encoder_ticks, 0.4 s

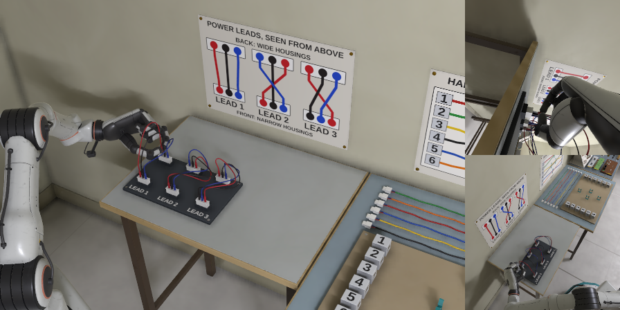R joints -54 48 85 -116 102 32, 630 306 846, 28 -90 -33, 95 23 21, 0, tips 25 56 154, 27 77 156, 10 64 89, -15 61 79, -31 60 72. Torso joints 380. Base. Camera -66 -1007 2030, 45 62 -64, 78 -62 -6
1438,2596,3010,727,3207,2417,0,25,56,154,27,77,156,10,64,89,-15,61,79,-31,60,72,380,0,0,2048

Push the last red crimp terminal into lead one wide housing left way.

1437,2598,3008,726,3209,2415,0,27,64,150,28,68,152,10,63,89,-15,62,79,-30,59,73,380,0,0,2048
